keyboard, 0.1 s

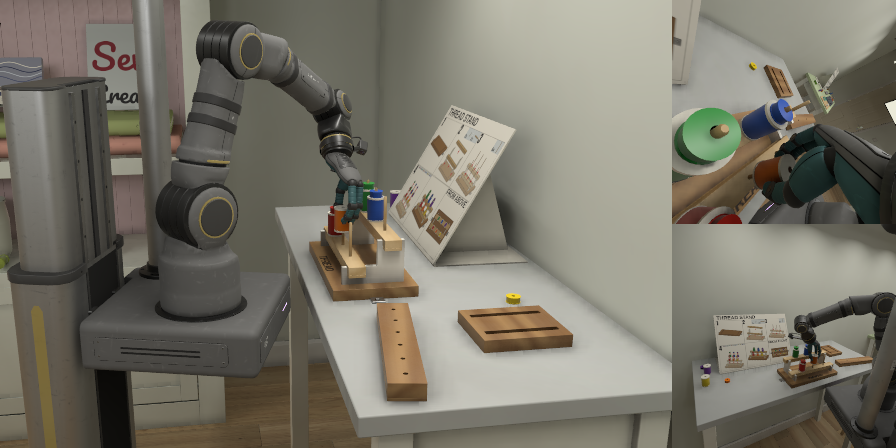R 15 354 1378, -18 98 -10, 42 -1 -91, 28, tips 13 18 104, 20 59 105, 6 59 105. Base. Camera 465, 0 26 97, 100 0 0

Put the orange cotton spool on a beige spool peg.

> f6 x15
